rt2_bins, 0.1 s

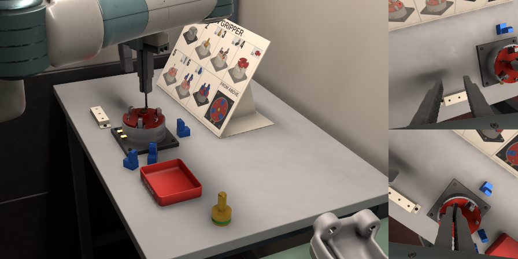R 548 180 139, -1 0 -100, 29 -96 0, 4. L 578 334 144, -4 -20 -98, -27 -94 20, 42. Base. Camera -148 -961 735, 53 70 -48, 80 -60 1

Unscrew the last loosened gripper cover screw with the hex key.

0 127 128 134 128 128 128 255 128 128 128 128 128 128 171 128 128 128
